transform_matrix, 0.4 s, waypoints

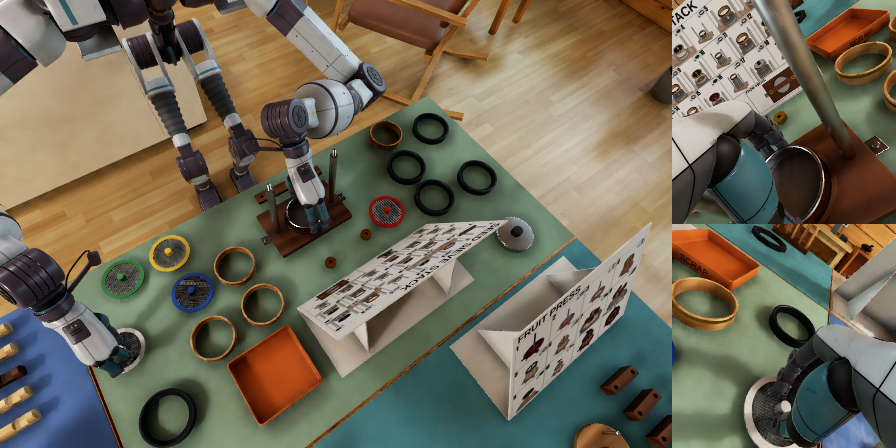R 797 -431 30, 0 0 -100, 100 7 0, 21, tips 22 38 154, 34 79 155, 9 79 154. L 697 92 47, 0 0 -100, -100 -6 0, 97, tips 22 1 153, 34 -117 155, 8 -115 155. Base. Camera 1147 -133 937, -37 27 -89, 51 86 5
right matrix: -0.072 0.997 -0.003 0.797 0.997 0.072 -0.002 -0.431 -0.002 -0.004 -1.000 0.030; gripper: 0.021; thumb: 0.022 0.038 0.154; index: 0.034 0.079 0.155; middle: 0.009 0.079 0.154
left matrix: 0.063 -0.998 0.000 0.697 -0.998 -0.063 -0.003 0.092 0.003 0.001 -1.000 0.047; gripper: 0.097; thumb: 0.022 0.001 0.153; index: 0.034 -0.117 0.155; middle: 0.008 -0.115 0.155
base: 0.000 0.000 0.000

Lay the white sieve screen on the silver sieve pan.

right matrix: -0.072 0.997 -0.004 0.797 0.997 0.072 -0.002 -0.431 -0.002 -0.004 -1.000 0.029; gripper: 0.000; thumb: 0.022 0.045 0.154; index: 0.034 0.069 0.155; middle: 0.009 0.071 0.154
left matrix: 0.061 -0.998 0.001 0.698 -0.998 -0.061 -0.003 0.094 0.003 0.000 -1.000 0.095; gripper: 0.115; thumb: 0.021 0.011 0.153; index: 0.034 -0.126 0.155; middle: 0.009 -0.127 0.155
